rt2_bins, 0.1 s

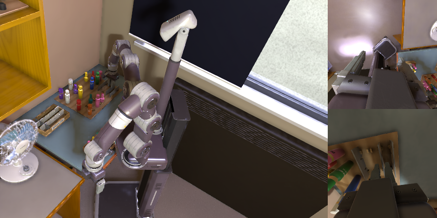R 165 -636 74, 0 -1 -100, -83 56 -1, 17. L 251 331 355, 1 1 -100, 59 -81 0, 94. Base. Camera 247 931 1426, -24 -69 -69, -97 12 21

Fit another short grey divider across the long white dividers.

0 128 128 125 128 128 128 210 128 128 128 128 128 128 0 128 128 128
